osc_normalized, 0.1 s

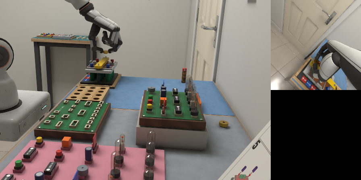R 376 357 104, 0 -1 -100, 97 25 0, 9, tips 25 44 154, 26 85 157, 9 64 89, -14 61 79, -31 59 72. Base. Camera 610 -862 338, -8 95 -31, 100 9 4

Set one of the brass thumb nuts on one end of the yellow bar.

[-0.001, 0.001, -0.005, 0.000, 0.000, 0.000, 1.00, 0.000, 0.000, 0.000, 0.000, 0.000, 0.000, 0.000, 0.000, 0.000, 0.000, 0.000, 0.000, 0.000, 0.000, 0.000, 0.000, 0.000, 0.000]
